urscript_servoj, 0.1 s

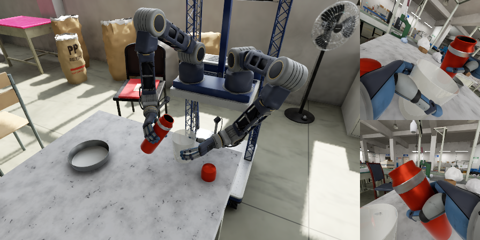R joints 11 51 2 126 -45 -72 52, 704 -50 135, 28 77 -57, 94 -10 33, 40, tips 12 11 103, 17 64 104, 3 63 106, -11 68 102. L joints 38 74 25 123 -65 -65 61, 648 37 77, 14 -97 -17, -99 -15 0, 81, tips 13 19 99, 18 -89 104, 3 -91 105, -10 -92 101. Torso joints 530. Camera 1279 317 690, -74 -36 -57, -43 90 -1
servoj([0.1835, 0.8933, 0.0280, 2.1995, -0.7832, -1.2586, 0.9079]) # right
rq_move(129) # right
set_thumb([0.012, 0.011, 0.103]) # right
set_index([0.017, 0.064, 0.104]) # right
set_middle([0.003, 0.063, 0.106]) # right
set_ring([-0.011, 0.068, 0.102]) # right
servoj([0.6590, 1.2837, 0.4318, 2.1470, -1.1282, -1.1352, 1.0660]) # left
rq_move(0) # left
set_thumb([0.013, 0.019, 0.099]) # left
set_index([0.018, -0.089, 0.104]) # left
set_middle([0.003, -0.091, 0.105]) # left
set_ring([-0.010, -0.092, 0.101]) # left
set_torso([0.530])

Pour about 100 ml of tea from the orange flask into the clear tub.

servoj([0.1288, 0.8705, -0.0041, 2.2277, -0.7046, -1.2557, 0.7499]) # right
rq_move(177) # right
set_thumb([0.015, 0.047, 0.094]) # right
set_index([0.017, 0.041, 0.099]) # right
set_middle([0.003, 0.049, 0.101]) # right
set_ring([-0.010, 0.062, 0.101]) # right
set_thumb([0.013, 0.020, 0.098]) # left
set_index([0.018, -0.090, 0.104]) # left
set_middle([0.003, -0.086, 0.105]) # left
set_ring([-0.010, -0.087, 0.102]) # left
